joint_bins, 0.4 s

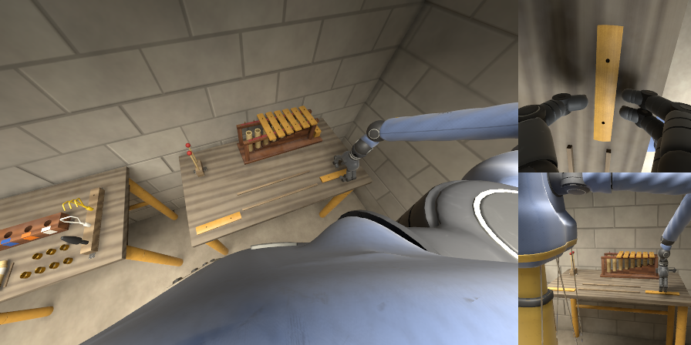R joints 78 79 -122 102 -43 -12 -74, 514 -644 35, 7 0 -100, -100 -6 -7, 50, tips 0 -37 160, 15 35 162, -15 35 162. Torso joints 908. Base. Head -16 58. Camera 121 -30 929, 50 -14 -85, -28 -96 -1

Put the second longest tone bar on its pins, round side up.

123 124 127 124 134 128 128 74 128 132 126 128 125 127 128 125 127 128 128 128 128 128 128
